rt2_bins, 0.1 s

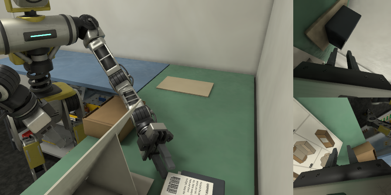R 485 -125 150, -1 42 -91, -100 -2 0, 30. L 719 62 91, 91 -34 -23, 30 16 94, 30. Base. Camera 1003 -269 511, -67 60 -44, 67 74 0

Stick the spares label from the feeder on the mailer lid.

0 128 128 128 128 128 128 185 132 127 128 128 128 128 187 128 128 128
